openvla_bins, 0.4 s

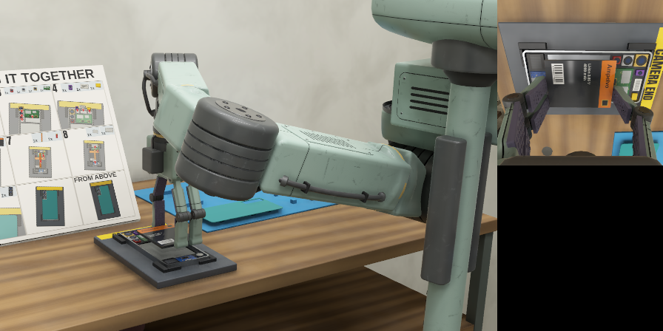R -120 101 1265, -3 97 26, -57 -23 79, 81. Base. Camera 477, 3 -97 -26

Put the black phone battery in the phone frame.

128 135 128 129 129 128 165 128 128 128
